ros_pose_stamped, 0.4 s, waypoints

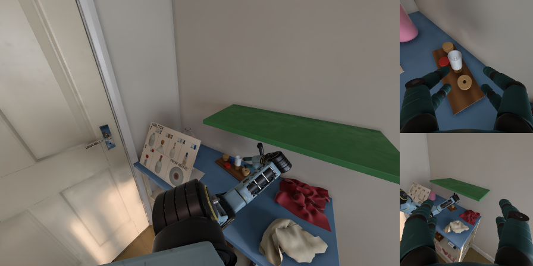R 373 -101 525, 30 95 -11, 95 -28 16, 112, tips 19 -66 131, 19 66 131, -19 66 131, -19 -66 131. L 461 607 128, 2 77 -63, 100 -3 0, 58, tips 19 37 131, 19 -37 131, -19 -37 131, -19 37 131. Base. Head 79 28. Camera 70 90 622, 16 87 -47, 98 -19 0
right_pose: {position: {x: 0.3734, y: -0.1014, z: 0.5246}, orientation: {x: -0.563, y: -0.485, z: -0.569, w: 0.352}}
right_gripper: {position: 0.1117}
right_thumb: {thumb_x: 0.0186, thumb_y: -0.0658, thumb_z: 0.1312}
right_index: {index_x: 0.0186, index_y: 0.0657, index_z: 0.1312}
right_middle: {middle_x: -0.0186, middle_y: 0.0657, middle_z: 0.1312}
right_ring: {ring_x: -0.0186, ring_y: -0.0657, ring_z: 0.1312}
left_pose: {position: {x: 0.4608, y: 0.6071, z: 0.1283}, orientation: {x: -0.647, y: -0.631, z: -0.308, w: 0.297}}
left_gripper: {position: 0.0575}
left_thumb: {thumb_x: 0.0186, thumb_y: 0.0368, thumb_z: 0.1308}
left_index: {index_x: 0.0186, index_y: -0.0369, index_z: 0.1309}
left_middle: {middle_x: -0.0186, middle_y: -0.0369, middle_z: 0.1309}
left_ring: {ring_x: -0.0186, ring_y: 0.0368, ring_z: 0.1309}
base: {forward: 0.0000, left: 0.0000, turn_left: 0.000}
head: {pan: 1.382, tilt: 0.492}

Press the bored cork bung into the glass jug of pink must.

right_pose: {position: {x: 0.3734, y: -0.1014, z: 0.5247}, orientation: {x: -0.563, y: -0.485, z: -0.569, w: 0.352}}
left_pose: {position: {x: 0.4576, y: 0.6252, z: 0.1151}, orientation: {x: -0.641, y: -0.641, z: -0.300, w: 0.298}}
left_gripper: {position: 0.0578}
left_thumb: {thumb_x: 0.0186, thumb_y: 0.0369, thumb_z: 0.1308}
left_index: {index_x: 0.0186, index_y: -0.0372, index_z: 0.1309}
left_middle: {middle_x: -0.0186, middle_y: -0.0372, middle_z: 0.1309}
left_ring: {ring_x: -0.0186, ring_y: 0.0371, ring_z: 0.1309}
base: {forward: 0.0001, left: -0.0001, turn_left: 0.000}
